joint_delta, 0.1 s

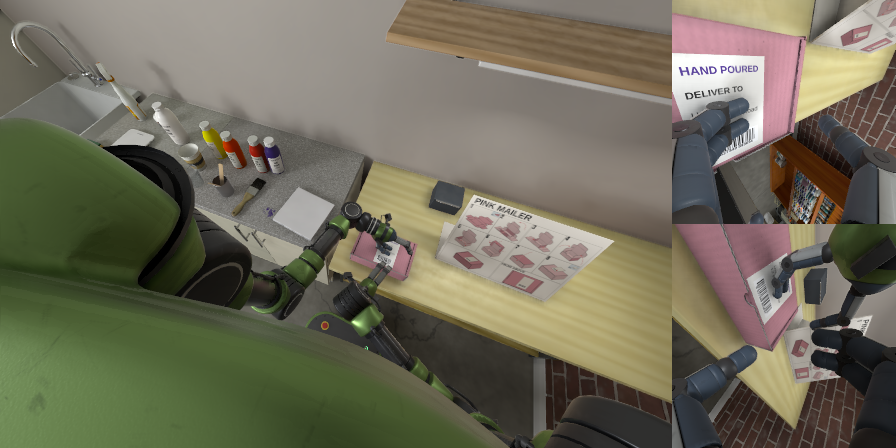R joints -66 -15 112 -23 -97 78, 352 -16 139, 85 -26 -46, 46 -7 88, 50, tips 0 -34 130, 12 33 132, -12 33 132. L joints -9 2 83 83 -79 86, 468 -41 111, 2 -67 -74, 2 -74 67, 71, tips 0 45 145, 12 -43 146, -12 -44 146. Torso joints 780. Base. Camera 87 29 916, 42 21 -89, 45 -90 0

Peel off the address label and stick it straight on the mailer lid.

R498498501499502501501t500500500i500501500m500501500 L498492529497498523501t500500500i500498500m500499500 B500500500
